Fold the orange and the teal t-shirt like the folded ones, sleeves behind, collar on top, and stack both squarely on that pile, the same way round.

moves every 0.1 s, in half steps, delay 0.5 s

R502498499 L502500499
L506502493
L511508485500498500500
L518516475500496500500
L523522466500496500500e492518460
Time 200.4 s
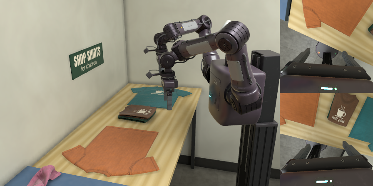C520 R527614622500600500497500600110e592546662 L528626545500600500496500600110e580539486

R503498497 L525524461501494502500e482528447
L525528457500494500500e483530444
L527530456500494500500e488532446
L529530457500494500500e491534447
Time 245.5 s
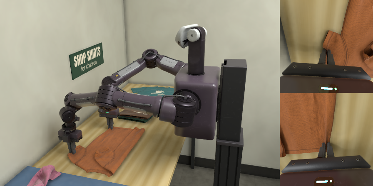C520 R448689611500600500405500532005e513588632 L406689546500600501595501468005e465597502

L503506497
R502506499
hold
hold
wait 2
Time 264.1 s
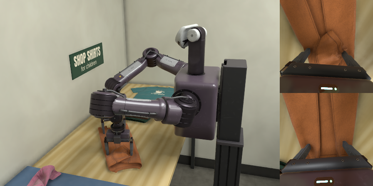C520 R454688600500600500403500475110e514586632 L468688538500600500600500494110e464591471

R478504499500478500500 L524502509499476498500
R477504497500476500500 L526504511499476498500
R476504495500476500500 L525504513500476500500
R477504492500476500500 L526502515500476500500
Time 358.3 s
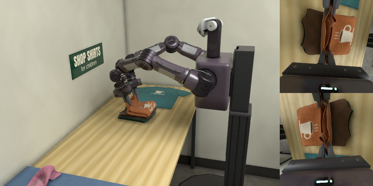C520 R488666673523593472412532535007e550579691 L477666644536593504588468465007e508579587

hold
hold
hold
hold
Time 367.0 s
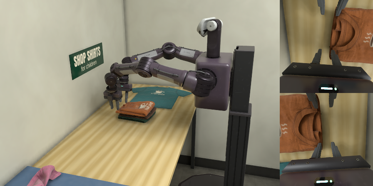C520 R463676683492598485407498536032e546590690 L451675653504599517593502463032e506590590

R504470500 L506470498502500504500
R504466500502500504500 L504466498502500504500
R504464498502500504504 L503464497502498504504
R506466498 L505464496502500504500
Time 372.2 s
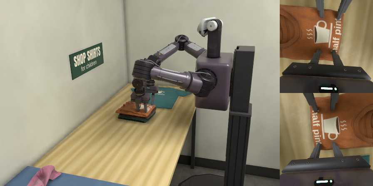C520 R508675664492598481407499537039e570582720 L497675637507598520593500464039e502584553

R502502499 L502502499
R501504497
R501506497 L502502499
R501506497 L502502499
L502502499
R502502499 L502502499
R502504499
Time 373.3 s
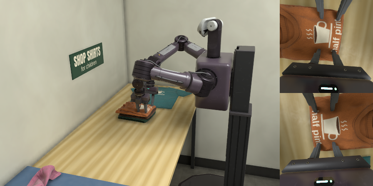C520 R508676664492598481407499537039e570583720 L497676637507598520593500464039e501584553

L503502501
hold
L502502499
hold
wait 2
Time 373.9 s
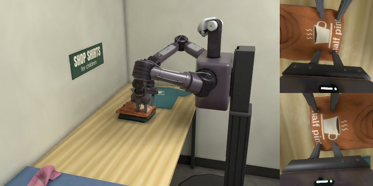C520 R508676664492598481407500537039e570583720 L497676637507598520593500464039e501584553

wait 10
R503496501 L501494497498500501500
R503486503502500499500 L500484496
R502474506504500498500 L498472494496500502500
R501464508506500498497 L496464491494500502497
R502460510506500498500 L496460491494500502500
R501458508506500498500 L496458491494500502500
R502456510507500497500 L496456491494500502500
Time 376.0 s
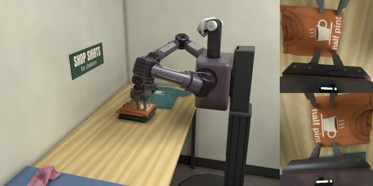C520 R508668667494599485407500537039e571578718 L496668635506599515593500464039e503579553

R502462510506500498500 L496462491494500502500e520462511
R503470507504500498500 L497470493e515472511
R502478504504500498500e500480485 L498478494496500502500
R501488502
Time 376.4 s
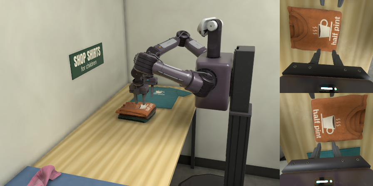C520 R508659669496599489407500537036e572572716 L494658633504599510593500464039e506573555

L501496497
hold
hold
B500500499
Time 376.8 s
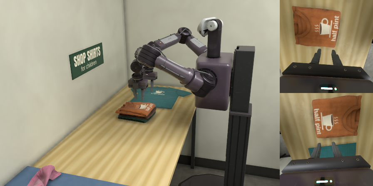C520 R508651671497600493407500537036e573567713 L493651632503600507593500464036e510566556

B502498491
B504495476
B507492460
B509489447
B511487438
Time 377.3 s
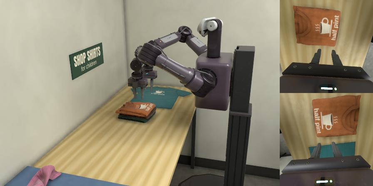C520 R508651671498600493407500537036e574567713 L493650632503600506593500464036e510566556

B512486434
B511486435
B510488440
B509490449
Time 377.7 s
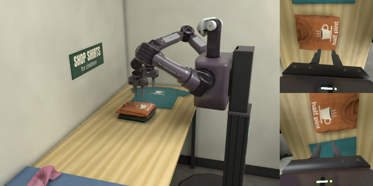C520 R513650682497600494411500545036e584567720 L494650645503600506590500455036e504566572

B507492462
B504495478
hold
hold
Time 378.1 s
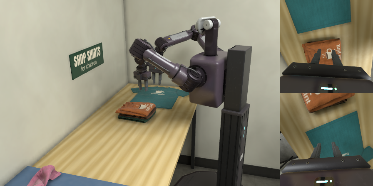C520 R528651709496600494422501562036e606567730 L502650675504600505579500438036e497566601

hold
hold
hold
R504500494500504500500 L497500503500504500500
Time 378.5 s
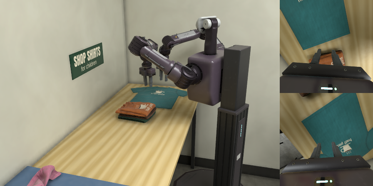C520 R538651720495600494428500570036e615567733 L509650690505600504572500431036e496566613

R505500487500508500500 L493500503500508500500
R507500482500512500500 L488500503501510502500
R508500477502514499500 L486500504501512502500
R509502475502516499500 L483502505499516503500
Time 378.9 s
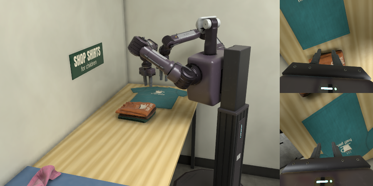C520 R538650719495600495428500569036e614567733 L509650689505600505572500431036e496566612

R510504472499518498500e495494493 L480504509499518503500
R511506469499520498500e493486488 L478508509499520503500
R512508467501522497500e491492493 L476508510501522502500
R511510465501526497500e488504498 L474510511501524502500
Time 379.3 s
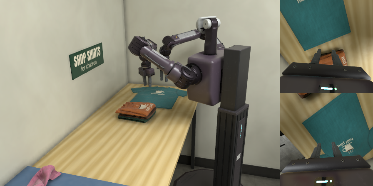C520 R539651717495600495433500574036e614567734 L506650690504600504568500427036e496566613

R511514465501528497500e487508501 L473514514499524503500
R512516467501526497500 L473516514499524503500
R510516467499526498500 L473516514499526503500
R510518467499526498500 L473518514499526503500
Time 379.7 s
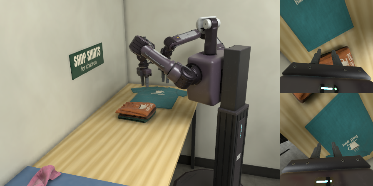C520 R541652711496600496445501583036e614565732 L501652692503600503557500418036e498566616

R508518468502526499500 L473518514501524502500
R506518469502526499500 L475520513501524502500
R506520469501526497500 L475520513499524503500
R507520471501526497500 L473522514499524503500e501524528
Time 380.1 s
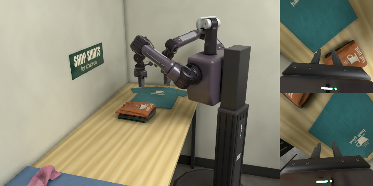C520 R543655703497600498463501593036e611567732 L495655695503600502540501408036e499567621

R506522473499526498500 L473522514501526502500e498528527
R506524473499526498500 L475524513501526502500e500528526
R504524474502526499500 L476522515501526502500e501532528
R504526474500524500500 L473526518501526502500e503536532
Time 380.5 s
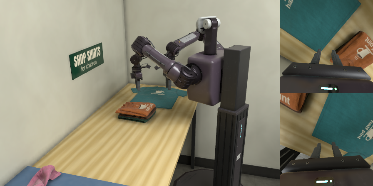C520 R544660697498600499483501598036e607570732 L489660698502600501521500402036e501569626

R503530472500522500500 L471530519501526502500e504540535
R502534475500522500500 L471534519501526502500e504544535
R501538476500522500500 L475538517500526500500e506548534
R501536482500522500500 L483538512500524500500e506542530
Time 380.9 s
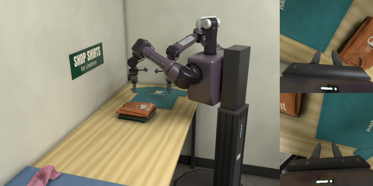C520 R545665691500600500503500600036e602573732 L483665702501600500502500400036e500575631

R503536488500520500500 L491536508501522502500e505536522
R504532494500512500500 L497532503501514502500e502534514
R501528497 L502528499500506500500e500530511
R502526499 L501524497
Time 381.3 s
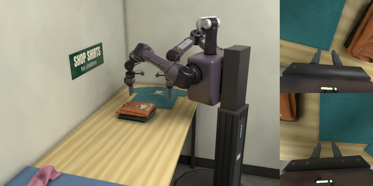C520 R546673685500600500521500598036e596578731 L476672706500600500481500402036e501583637

R502524499 L501522497
R502518499e496522506 L501518497
R502514499 L503514497
L503508497
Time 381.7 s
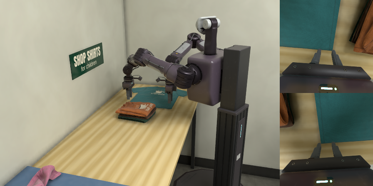C520 R546680683501600500532500595036e593582731 L474681708500600500468500405036e500589640

hold
hold
hold
L502498499
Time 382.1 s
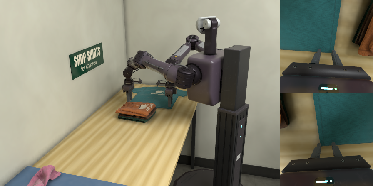C520 R546685683500600500532500595036e592586732 L474685708500600500468500405036e500592640

R500498500
hold
hold
hold
R501502497 L503502497
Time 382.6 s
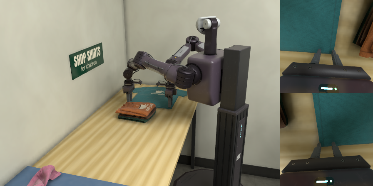C520 R546686683500600500532500595036e592586732 L474686708500600500468500405036e500592640

R501510497 L503508497
R502514499 L501512497
R500514500 L502514499
R502512499 L504512498
R504510498 L503508497
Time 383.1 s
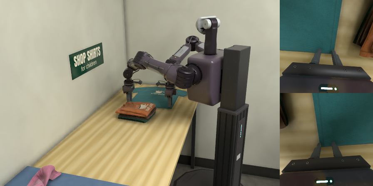C520 R546686683500600500532500595036e592586732 L474686708500600500468500405036e500592640

R504508498 L503508497
R502508499500500500500
R502506499
hold
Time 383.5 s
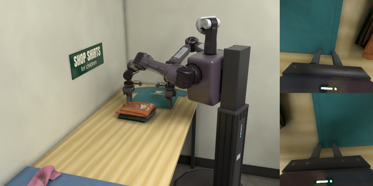C520 R545689684500600500532500595036e591588732 L474689708500600500468500405036e500594641

hold
R504504498
R504504498500500500490 L503506497500500500490
R502504499500500500490
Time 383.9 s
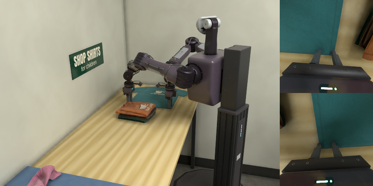C520 R545689684500600500532500595036e591588732 L474689708500600500468500405036e500594641

R502504499499500498490
hold
hold
R504504498500500500497 L502506499502500499497
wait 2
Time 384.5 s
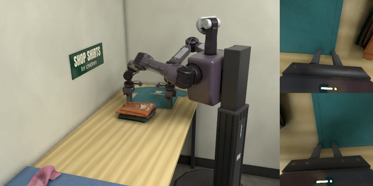C520 R545689684500600500532500595035e591589732 L474689708499600500468500405036e500594641

R502504499500500500496
L503504497
R503504501502500499490 L503506497500500500490
hold
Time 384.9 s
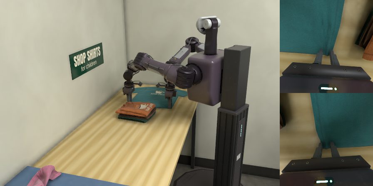C520 R545689683499600500532501595026e591589732 L474689708500600500468500405024e500594641

hold
R502506499499500498500
R502504499499500498493 L502504499500500500493
R502504499500500500494 L502506499500500500493
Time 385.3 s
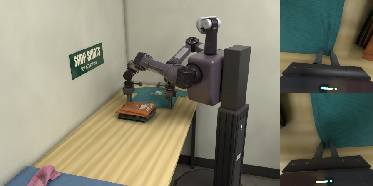C520 R545689683499600500532500595013e591589732 L474689708500600500468500405014e500594641

hold
hold
hold
hold
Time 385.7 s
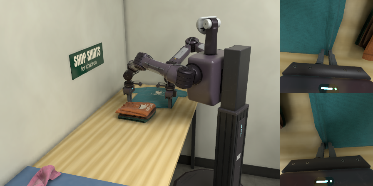C520 R545689683500600500532500595005e591589732 L474689708500600500468500405006e500594641

hold
hold
hold
hold
L503504497
hold
L501506497
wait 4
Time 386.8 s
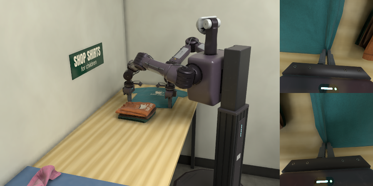C520 R545689683500600500532500595005e591589732 L474689708500600500468500405005e500594641

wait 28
L501508497
hold
L501506497
hold
hold
hold
hold
hold
hold
R503496503 L502498499
R504488505 L503488501
R504476505 L505476502
R506466504 L505466502
R506458504 L505458502500500500495
R505454507 L507452506
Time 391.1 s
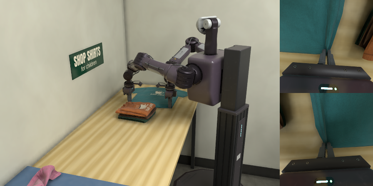C520 R545689684500600500532500595005e591588732 L474689708500600500468500405005e500594641

R506454508 L506450508
R507454510501498497500 L507452506
R507454510e519468498 L507454506
R506454508500500500500e523458492 L508454508
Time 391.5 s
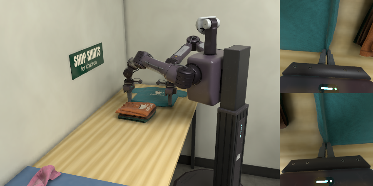C520 R546682685500600500532500595005e595585733 L474683709500600500468500405005e501591641

R508454509e527456491 L509454507
R511454511e526466495 L511452506
R511454511e525474498 L512454508
R513454510e525478498 L515456509
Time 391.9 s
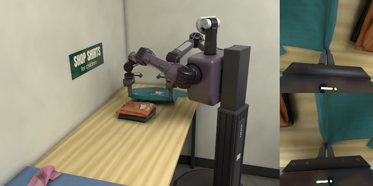C520 R547672687501600500531500595005e599579733 L475672711500600500468500405004e504586642

R515456509e528472495 L517456508
R515456509e532464488 L516456506
R515460509e528472490 L516460506e534486518
R511466506e522484495 L515468504e530488515
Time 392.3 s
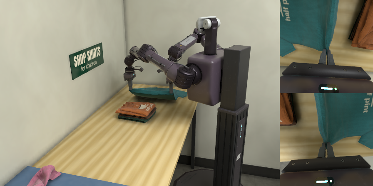C520 R549662690500600500532500595005e605570732 L477662714500600500468500405004e508582644

R509474505e516486496 L512474503500502500500e523492512
R506482504e512484493 L507482501e517496510
R504490500 L504490498
hold
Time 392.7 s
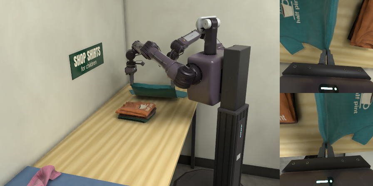C520 R552652692500600500532500595005e613564731 L480652716500600500468500405004e513578647

hold
hold
hold
L502500495
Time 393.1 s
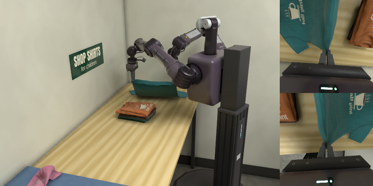C520 R553648694500600500532500595005e616561730 L482648718500600500468500405004e517575648

L503500492
L502500490
R500500496
hold
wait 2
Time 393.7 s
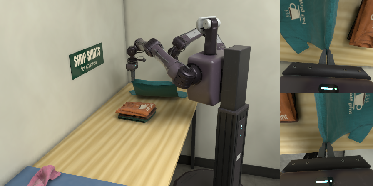C520 R553648694500600500532500595005e616561730 L482648717500600500467500405004e516575647

hold
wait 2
R502494499 L501494497
R502486499e497488499 L501486497e506494508
R501478497e496478500 L502478495e502484506
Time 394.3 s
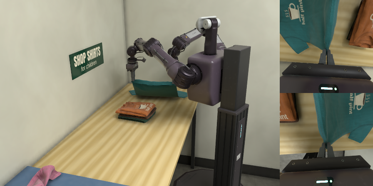C520 R553648693500600500532500595005e616561729 L482648717500600500468500405004e516575647

R500472496e494472501 L502472495e501478506
R501466497e494466501 L502468495e502472506
R501458497e496460500 L502458495e505466507
R501452497e497458499 L502452495e508464508
R501448497e499458498 L503450497e508464508
R501452497e497460499 L503452497e508464508
